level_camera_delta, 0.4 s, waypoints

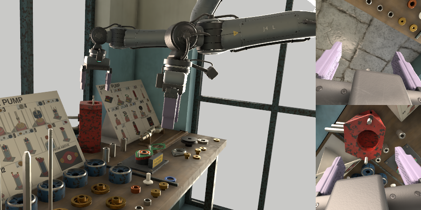R -249 178 1260, -5 100 0, 89 5 45, 94. L 44 178 752, -6 100 -6, 16 7 98, 94. Base. Camera 452, 1 18 98, 100 -7 0

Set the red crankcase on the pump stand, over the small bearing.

R484522505499532494500 L500500500 B500500500
